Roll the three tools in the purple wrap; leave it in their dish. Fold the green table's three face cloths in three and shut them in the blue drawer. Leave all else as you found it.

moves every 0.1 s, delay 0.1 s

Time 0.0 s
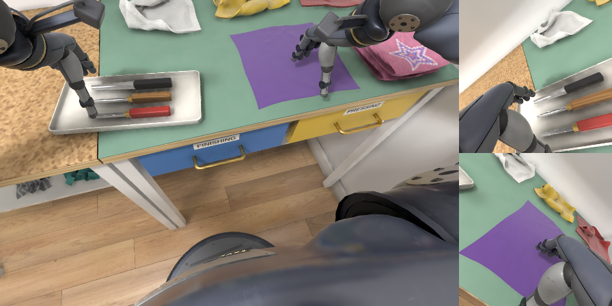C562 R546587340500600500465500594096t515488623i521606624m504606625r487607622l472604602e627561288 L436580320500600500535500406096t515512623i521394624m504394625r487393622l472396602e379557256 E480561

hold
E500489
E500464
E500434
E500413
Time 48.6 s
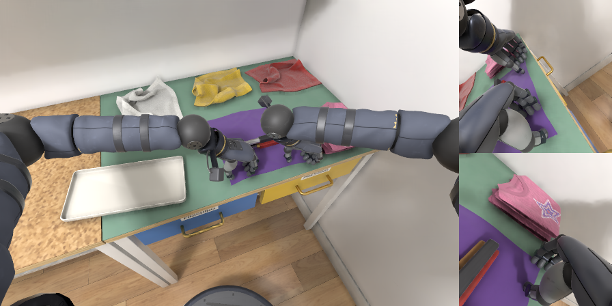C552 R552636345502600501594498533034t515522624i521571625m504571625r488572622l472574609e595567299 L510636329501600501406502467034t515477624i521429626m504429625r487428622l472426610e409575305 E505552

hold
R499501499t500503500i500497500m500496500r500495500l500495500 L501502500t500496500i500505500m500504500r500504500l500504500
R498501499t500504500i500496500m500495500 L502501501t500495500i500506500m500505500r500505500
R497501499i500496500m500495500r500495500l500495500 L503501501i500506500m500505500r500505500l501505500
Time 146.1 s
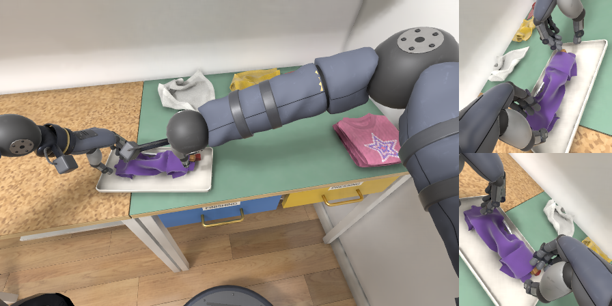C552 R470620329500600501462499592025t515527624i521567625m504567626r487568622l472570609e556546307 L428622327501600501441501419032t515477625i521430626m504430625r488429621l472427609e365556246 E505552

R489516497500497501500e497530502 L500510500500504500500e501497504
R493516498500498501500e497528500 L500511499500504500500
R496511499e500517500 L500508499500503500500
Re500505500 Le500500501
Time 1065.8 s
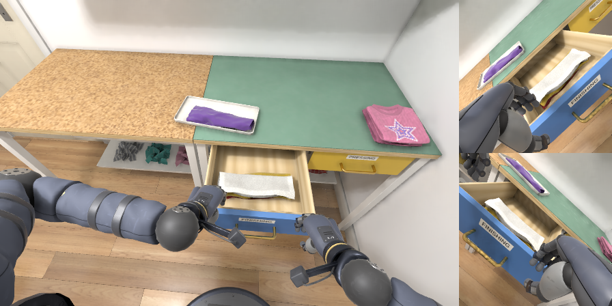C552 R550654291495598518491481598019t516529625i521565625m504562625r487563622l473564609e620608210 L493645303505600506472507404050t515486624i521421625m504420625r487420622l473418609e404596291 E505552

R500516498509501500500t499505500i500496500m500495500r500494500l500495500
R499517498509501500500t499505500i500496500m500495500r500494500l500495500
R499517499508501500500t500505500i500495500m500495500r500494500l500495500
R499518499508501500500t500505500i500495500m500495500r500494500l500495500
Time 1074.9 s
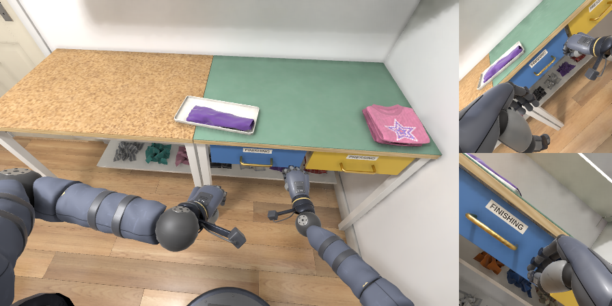C552 R555681357497569572498428569000t515543623i521553625m504550625r487551622l473553609e587631240 L493645303505600506472507404050t515486624i521421625m504420625r487420622l473418609e404596291 E505552

R498497489t501502499l500501500
R497494478499500500500t500492501i500507501m499509502r499510502l498509502
R498494472498500500500t500474502i501521502m499525503r499526502l496522503
R498493473t500464501i500531501m500532501r499535499l499530501
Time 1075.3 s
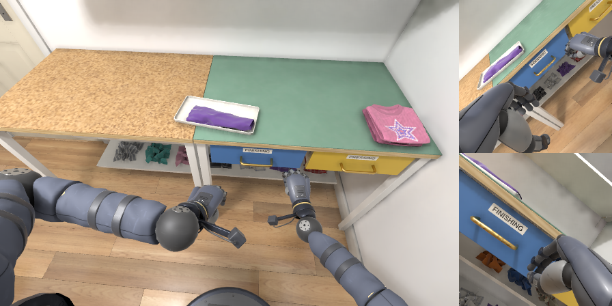C552 R554679349497571571498429571013t516533625i522562626m504560627r486563624l470564612e588632232 L493645303505600506472507404050t515486624i521421625m504420625r487420622l473418609e404596291 E505552

R498494474499500500500t500470500i499523500r501526498l501523498
R498494474498500500500i499516498m501514498l501514497
R498494474t499495499m500509498r501505499l502508498
R497494474499500500500m500506499l501505498
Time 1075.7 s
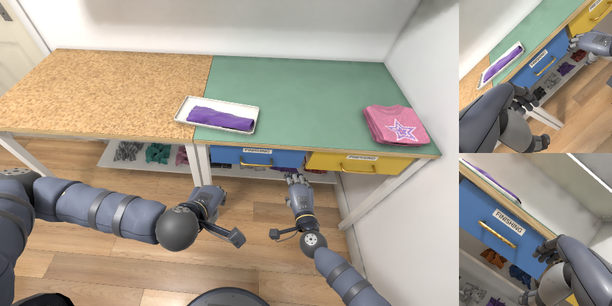C552 R553677337497572569498431572068t515504625i521588626m504586625r487589622l471589609e590631220 L493645303505600506472507404050t515486624i521421625m504420625r487420622l473418609e404596291 E505552

R498494474499500500500l501503499
R498494474498500500500
R498494474498500500500l501500500
R498494476
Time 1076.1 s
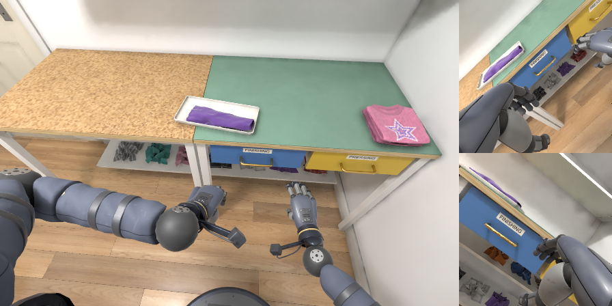C552 R552674326497574567498433574069t515505624i521589625m504589625r487590621l472592608e593629210 L493645303505600506472507404050t515486624i521421625m504420625r487420622l473418609e404596291 E505552

R498496485
Rl499500500
hold
hold
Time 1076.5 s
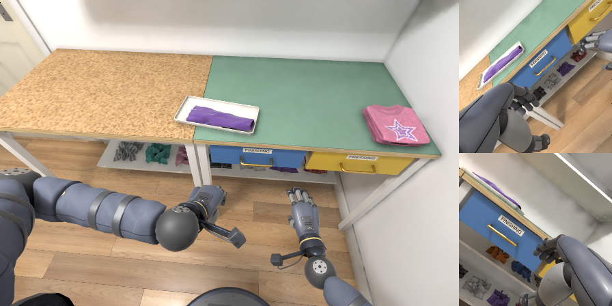C552 R552673322497574567498433574070t515505624i521589625m504589625r487590621l472591608e593628207 L493645303505600506472507404050t515486624i521421625m504420625r487420622l473418609e404596291 E505552

hold
hold
hold
hold
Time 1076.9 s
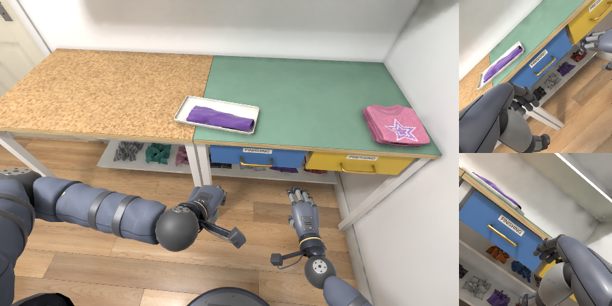C552 R552673322497574567498433574070t515505624i521589625m504589625r487590621l472591608e593628207 L493645303505600506472507404050t515486624i521421625m504420625r487420622l473418609e404596291 E505552

hold
hold
hold
hold
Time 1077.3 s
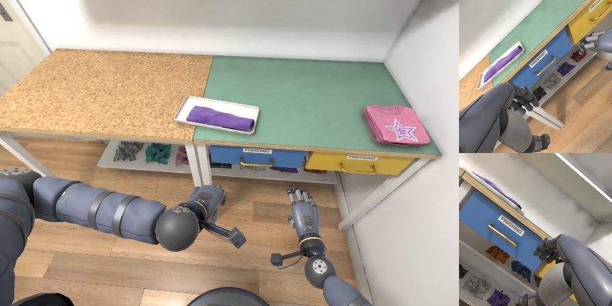C552 R552673322497574567498433574070t515505624i521589625m504589625r487590621l472591608e593628207 L493645303505600506472507404050t515486624i521421625m504420625r487420622l473418609e404596291 E505552

done
